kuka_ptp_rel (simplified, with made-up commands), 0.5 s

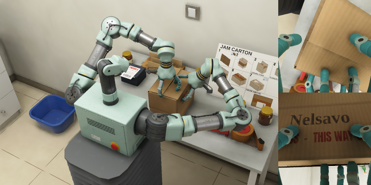R joints 76 51 -56 112 -102 101 61, 442 -151 171, -2 58 -82, -85 42 32, 101, tips 0 -58 147, 51 29 147, -51 29 147. L joints 131 -1 -109 98 -72 83 120, 366 -85 209, -2 1 -100, 51 86 0, 91, tips 0 56 146, 46 -26 146, -46 -26 146. Torso joints 269. Base. Camera -830 -751 1380, 62 43 -65, 52 -85 -7

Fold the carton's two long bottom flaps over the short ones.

R: PTP_REL {A1 3.52, A2 2.29, A3 0.17, A4 -2.34, A5 1.94, A6 4.01, A7 -4.37}
R: GRIP(85.2)
R: SET_thumb({thumb_x 0.0, thumb_y 11.9, thumb_z 0.0})
R: SET_index({index_x -6.5, index_y -7.5, index_z -0.1})
R: SET_middle({middle_x -6.4, middle_y 4.0, middle_z -1.0})
L: PTP_REL {A1 0.01, A2 -0.07, A3 0.01, A4 -0.06, A5 0.01, A6 0.03, A7 0.00}
L: GRIP(90.3)
L: SET_thumb({thumb_x 0.0, thumb_y -2.8, thumb_z 0.1})
